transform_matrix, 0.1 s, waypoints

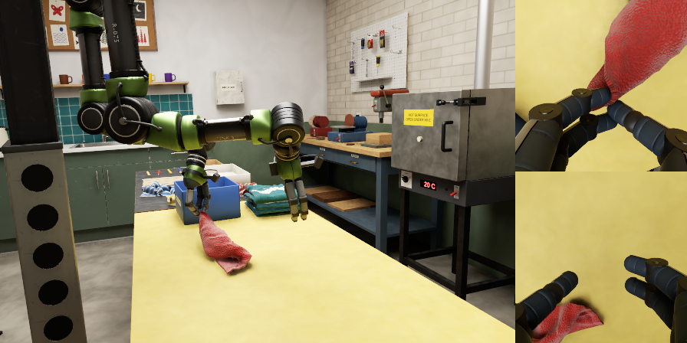R 427 -353 963, 14 -3 -99, -39 -92 -3, 44, tips 0 -31 146, 12 30 147, -12 30 146. L 316 21 901, 9 6 -99, -84 -54 -11, 0, tips 0 14 142, 12 1 145, -12 9 141. Base. Camera -111 -1113 1227, 49 86 -17, 86 -50 -4
right matrix: 0.912 -0.386 0.139 0.427 -0.385 -0.922 -0.030 -0.353 0.140 -0.027 -0.990 0.963; gripper: 0.044; thumb: 0.000 -0.031 0.146; index: 0.012 0.030 0.147; middle: -0.012 0.030 0.146
left matrix: 0.538 -0.838 0.091 0.316 -0.843 -0.535 0.061 0.021 -0.002 -0.110 -0.994 0.901; gripper: 0.000; thumb: 0.000 0.014 0.142; index: 0.012 0.001 0.145; middle: -0.012 0.009 0.141
base: 0.000 0.000 0.000

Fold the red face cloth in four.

right matrix: 0.912 -0.386 0.139 0.426 -0.386 -0.922 -0.030 -0.353 0.140 -0.027 -0.990 0.963
left matrix: 0.549 -0.831 0.088 0.314 -0.836 -0.544 0.073 0.038 -0.013 -0.113 -0.993 0.887; thumb: 0.000 -0.004 0.134; index: 0.012 0.019 0.135; middle: -0.012 0.017 0.136
base: 0.001 0.000 0.000
